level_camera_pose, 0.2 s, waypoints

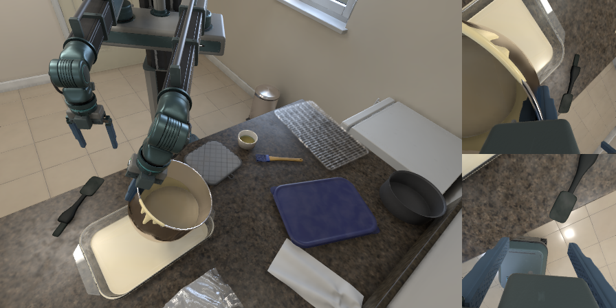R -332 582 515, 0 100 0, -100 0 -7, 80. L -181 560 327, -43 90 -8, -90 -43 -9, 3. Camera 767, 10 74 66, 99 -13 0
R417646379500600500400500493080 L455640332457590492410457491003

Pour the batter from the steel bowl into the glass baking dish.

R417645379500600500400500493080 L437632319441578479425437480000
